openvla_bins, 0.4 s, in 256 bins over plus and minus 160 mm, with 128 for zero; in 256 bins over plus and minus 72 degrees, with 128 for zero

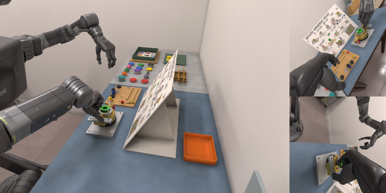R -174 74 762, 40 65 65, -47 -46 75, 14, tips 15 26 125, 15 67 125, 6 44 74, -10 40 66, -21 39 60. L -204 -170 1027, -3 87 50, -82 -31 48, 61, tips 15 -9 124, 24 -85 126, 6 -85 125, -10 -40 66, -21 -40 59. Base. Camera 533, 3 -87 -50

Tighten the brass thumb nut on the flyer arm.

127 128 128 130 96 109 9 129 136 126 129 122 126 128 128 126 128 128 127 128 129 126 128 128 128 128 128 128 162 128 128 128 128 128 128 128 128 128 128 128 128 128 128 128 128 128 128
